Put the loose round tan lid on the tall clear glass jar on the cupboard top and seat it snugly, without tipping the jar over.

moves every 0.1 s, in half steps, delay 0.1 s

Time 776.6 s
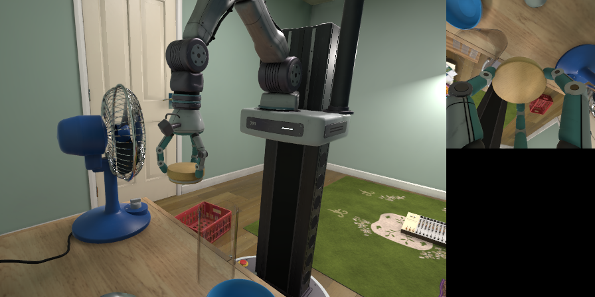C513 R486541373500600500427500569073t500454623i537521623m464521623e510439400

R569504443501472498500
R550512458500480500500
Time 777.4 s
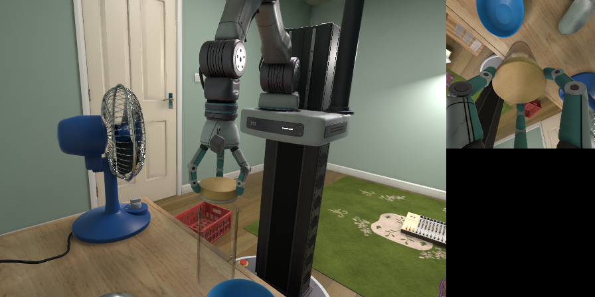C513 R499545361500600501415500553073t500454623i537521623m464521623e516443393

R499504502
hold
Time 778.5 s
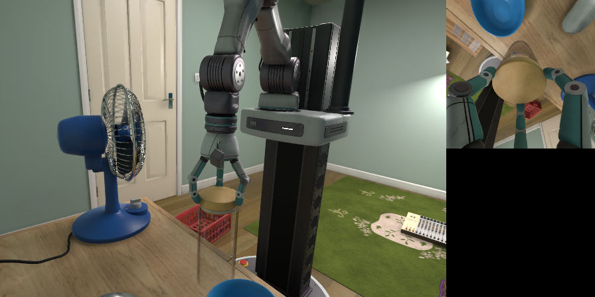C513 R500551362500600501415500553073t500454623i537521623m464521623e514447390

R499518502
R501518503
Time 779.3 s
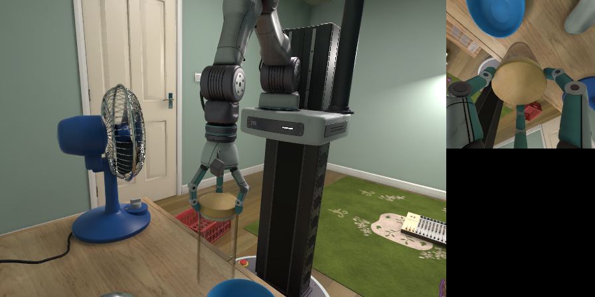C513 R500554362500600500415500553073t500454622i537521622m464521622e514449389

R499516502t500523497i471483492m528484492
R499508502t500508500i489494499m510494499
R500506500t500499500i501500500m499500500
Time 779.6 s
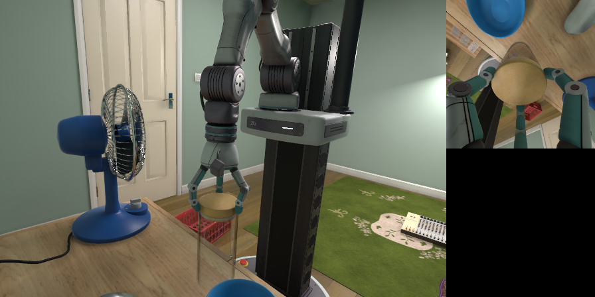C513 R500554362500600500415500553074t500454622i537521623m464521622e514449389

R500504500t500497500i502501500m498501500
Rt500495500i504502500m496502500
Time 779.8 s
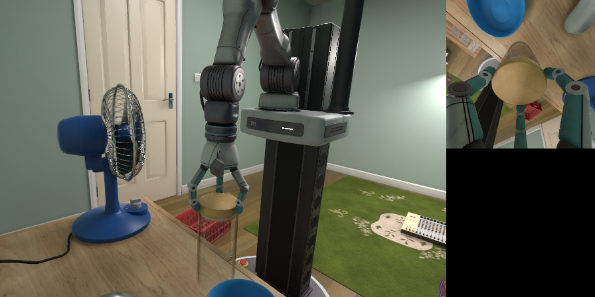C513 R500555362500600500415500553077t500453622i538522623m462522622e514449389

R499498502t500484500i515509500m484509500
Rt500486501i518511500m478513499
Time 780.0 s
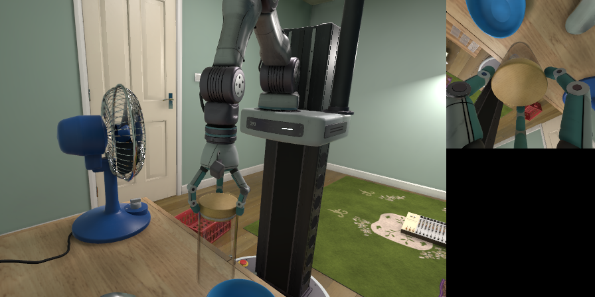C513 R500555362500600500415500553082t500449622i540523623m460523623e514449389

Ri513508500m485509500
R499490502t500495500m495503500
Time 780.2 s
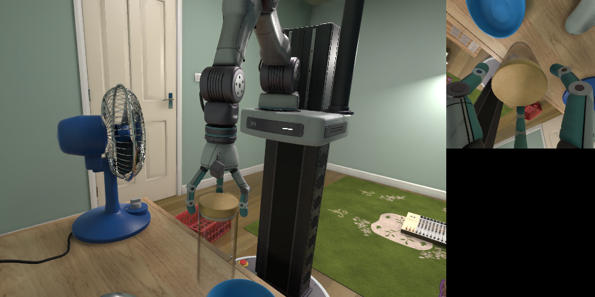C513 R500555362500600500415500553111t500438623i553531623m445532623e514449389

R499478502497500501500
R500458504486500506500t500499500
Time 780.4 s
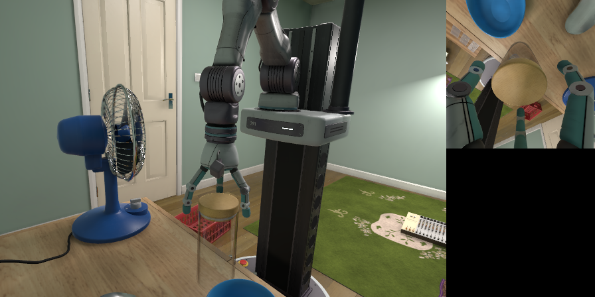C513 R500554361500600500415500553117t500436623i556532623m443533623e514448390

R504440511474500512500
R509418522465500516500t500501500
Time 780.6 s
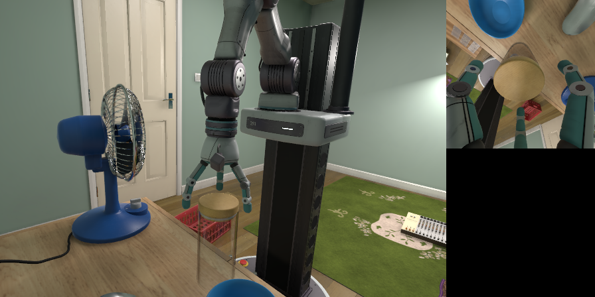C513 R500549362497600494415500553117t500435623i556532623m444533623e516442394

R515406537462500519500
R523404552459500520500
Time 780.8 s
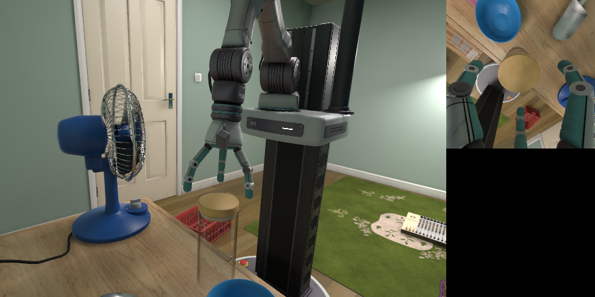C513 R501541363491598482415502553116t500435623i556532623m444532623e520432401

R527414563459500520500
R523438554468500515500
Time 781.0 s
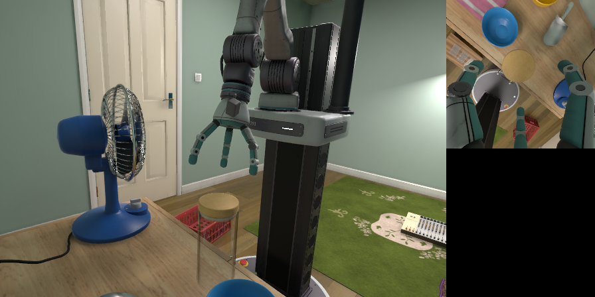C513 R503531368483593468415503553116t500436623i556532623m444532623e525424411

R512470530482500509500
hold
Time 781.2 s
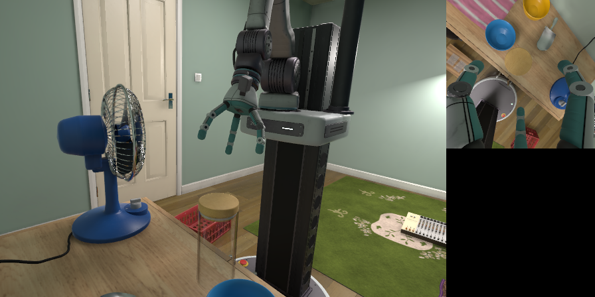C513 R506525373478588459415504553116t500436623i556532623m444532623e528421416

hold
hold
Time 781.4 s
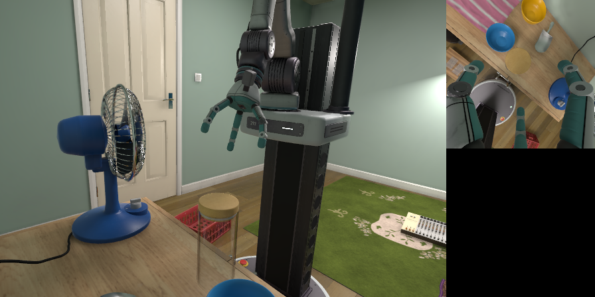C513 R506525373478588457415504552116t500436623i556532623m444532623e528421416

hold
hold
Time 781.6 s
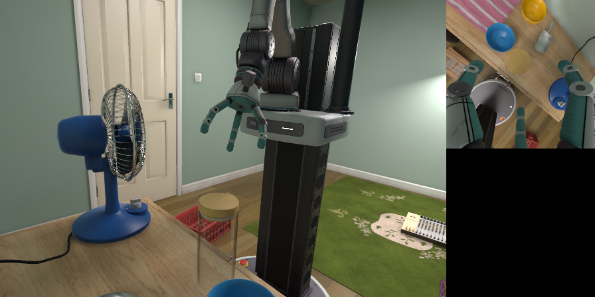C513 R506525373478588458415504552116t500436623i556532623m444532623e528421416

hold
R497500501
R497502501
hold
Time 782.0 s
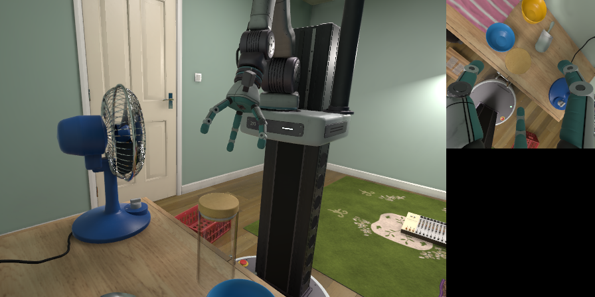C513 R506525373478588458415504552116t500436623i556532623m444532623e528422416

hold
hold
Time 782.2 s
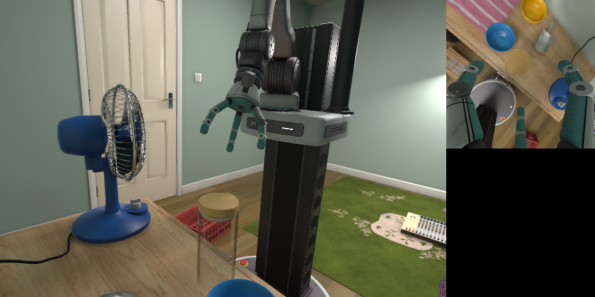C513 R506525373478588458415504552116t500436623i556532623m444532623e527422415

hold
hold
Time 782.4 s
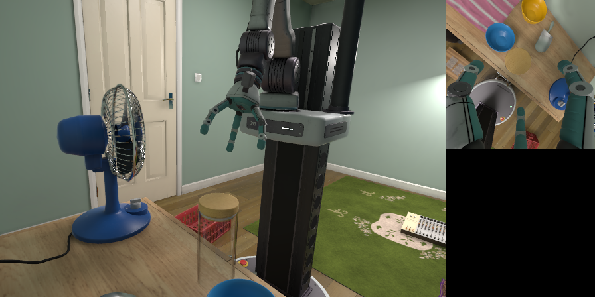C513 R506525373478588458415504552116t500436623i556532623m444532623e527422415

hold
hold
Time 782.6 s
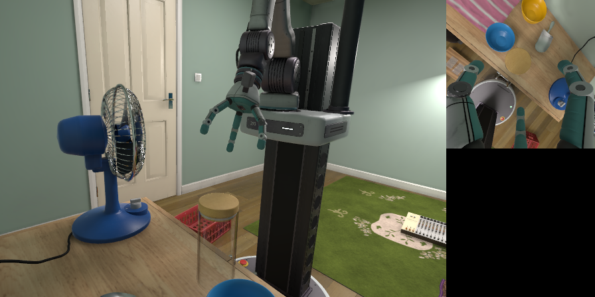C513 R506525373478588458415504552116t500436623i556532623m444532623e527422415

hold
hold
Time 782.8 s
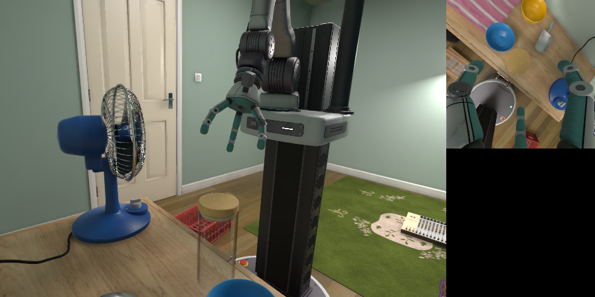C513 R506525373478588458415504552116t500436623i556532623m444532623e527422415

done
